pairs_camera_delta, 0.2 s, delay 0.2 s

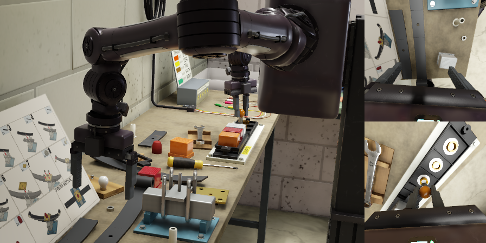R 213 -30 2191, 5 97 22, 89 -14 44, 25. L -160 132 1221, -5 97 25, 92 15 -37, 110. Base. Camera 609, 5 -97 -25

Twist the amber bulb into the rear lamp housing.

R: position x=+1 y=+10 z=+0 grip=-10 | L: position x=+0 y=+0 z=+0 rotation rx=+0.1 ry=+0.0 rz=+0.0 | base forward=+0 left=+0 turn_left=+0.0
